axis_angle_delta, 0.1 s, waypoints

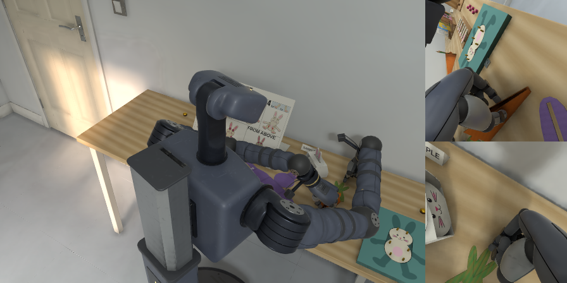R 644 -146 13, -39 6 -92, 91 18 -37, 0, tips 21 44 80, 17 48 125, 6 44 74, -10 40 66, -23 39 60. L 444 -169 29, 33 5 -94, -14 99 0, 5, tips 15 -33 125, 15 -61 126, 6 -43 73, -10 -41 65, -21 -40 59. Base. Camera -394 -475 987, 53 57 -63, 73 -68 0

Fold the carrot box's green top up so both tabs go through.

right position: -0.8 -0.1 0.1; rotation: -0.08 0.97 -0.24 0.1; thumb: 0.0 0.0 0.1; index: 0.0 0.1 0.0; middle: 0.0 0.0 0.0; ring: 0.0 0.0 0.0; little: 0.0 0.0 0.0
left position: -0.1 0.0 0.0; gripper: 0.2; thumb: 0.0 -0.2 -0.1; index: 0.0 0.3 -0.2; middle: 0.0 0.0 -0.1; ring: 0.0 0.0 -0.1; little: -0.1 0.0 -0.1
base: 0.0 0.0 0.0
